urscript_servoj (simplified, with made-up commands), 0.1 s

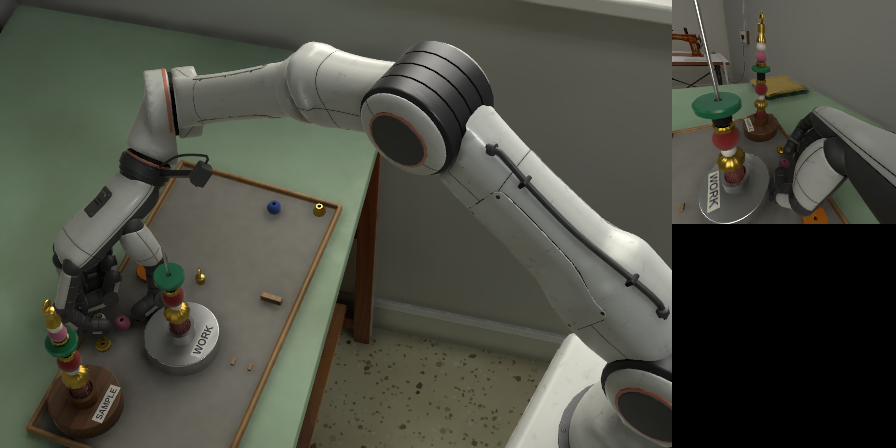R joints 5 53 73 31 82 -107, 678 149 12, -37 32 -87, 52 85 9, 13, tips 24 42 155, 25 91 157, 9 61 106, -14 57 94, -30 56 85. Torso joints 464. Base. Camera 102 588 1144, 30 -51 -80, -86 -52 0
servoj([0.0844, 0.9313, 1.2822, 0.5440, 1.4350, -1.8608])
rq_move(231)
set_thumb([0.024, 0.042, 0.155])
set_index([0.025, 0.091, 0.157])
set_middle([0.009, 0.061, 0.106])
set_ring([-0.014, 0.057, 0.094])
set_little([-0.030, 0.056, 0.085])
set_torso([0.464])
set_base([0.000, 0.000, 0.0000])

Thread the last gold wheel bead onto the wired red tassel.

servoj([0.0857, 0.9402, 1.2848, 0.5561, 1.4264, -1.8751])
rq_move(245)
set_thumb([0.024, 0.048, 0.155])
set_index([0.026, 0.086, 0.157])
set_middle([0.008, 0.062, 0.106])
set_little([-0.029, 0.056, 0.085])
